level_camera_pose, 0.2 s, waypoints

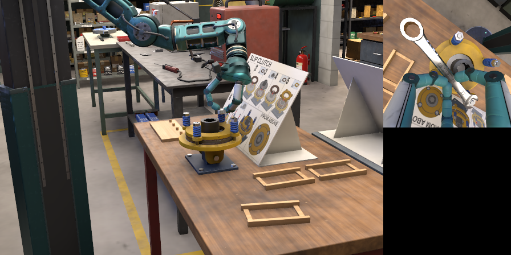R 81 369 1338, -27 95 -15, -33 5 94, 10, tips 0 -8 135, 21 12 137, -6 3 136. Base. Camera 529, -1 29 96, 100 4 0
R520592584473595485467505594010t500500500i500500500m500500500 B500500500

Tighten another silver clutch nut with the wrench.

R515592585470595489482505598000t500503499i494497496m506497496
